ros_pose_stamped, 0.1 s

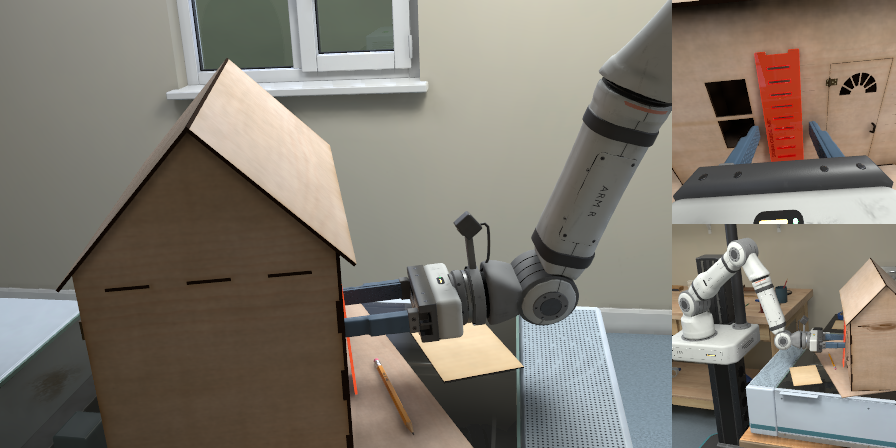R 156 687 1042, -24 97 -5, 97 25 0, 70. Camera -615 507 1437, 91 23 -34, 22 -97 -7
pose: {position: {x: 0.1563, y: 0.6871, z: 1.0422}, orientation: {x: -0.446, y: -0.573, z: -0.422, w: 0.543}}
gripper: {position: 0.0700}

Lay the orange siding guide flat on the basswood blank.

pose: {position: {x: 0.1570, y: 0.6869, z: 1.0428}, orientation: {x: -0.446, y: -0.573, z: -0.422, w: 0.542}}
gripper: {position: 0.0472}
